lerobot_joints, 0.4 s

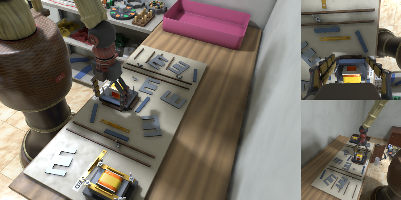R joints 7 17 36 103 0 24 83, 510 -54 68, 0 0 -100, -100 1 0, 106. Torso joints 260. Base. Camera 875 -547 692, -26 64 -72, 91 41 4
{"j1.pos": 6.6, "j2.pos": 16.9, "j3.pos": 35.7, "j4.pos": 103.0, "j5.pos": 0.3, "j6.pos": 23.9, "j7.pos": 83.5, "grip.pos": 80, "t1.pos": 259.9, "forward.pos": 0.0, "left.pos": 0.0, "turn_left.pos": 0.0}

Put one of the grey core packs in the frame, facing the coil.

{"j1.pos": 6.3, "j2.pos": 15.7, "j3.pos": 32.1, "j4.pos": 100.8, "j5.pos": 0.5, "j6.pos": 31.1, "j7.pos": 91.4, "grip.pos": 80, "t1.pos": 260.0, "forward.pos": 0.0, "left.pos": 0.0, "turn_left.pos": 0.0}
